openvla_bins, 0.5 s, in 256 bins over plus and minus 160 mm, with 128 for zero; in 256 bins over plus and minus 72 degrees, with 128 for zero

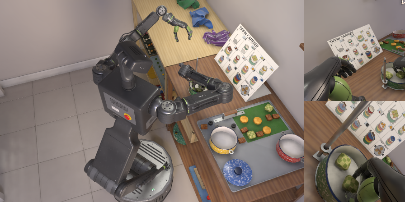R 304 -72 1829, 9 71 70, 95 -27 16, 20, tips 16 22 124, 16 70 126, 7 45 64, -10 42 57, -22 41 52. L 201 -398 1822, 21 87 45, -97 15 16, 60, tips 15 -9 125, 21 -85 125, 4 -84 125, -12 -85 122, -27 -87 109. Base. Camera 2286, -4 -60 -80

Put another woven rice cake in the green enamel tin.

128 131 131 128 128 128 78 128 118 129 127 139 129 128 128 130 128 127 129 128 128 129 128 128 128 128 128 128 160 128 128 128 128 128 128 128 128 128 128 128 128 128 128 128 128 128 128
